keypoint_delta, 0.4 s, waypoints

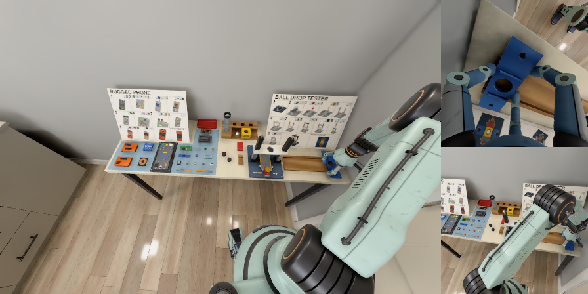R 596 723 346, 0 100 0, -100 0 6, 62, tips 0 -43 146, 31 20 146, -30 20 146. Base. Camera 744, 0 84 55, 100 0 0

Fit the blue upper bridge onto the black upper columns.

R494476497484500500516500503t500512498i495493499m505493498 B500500500
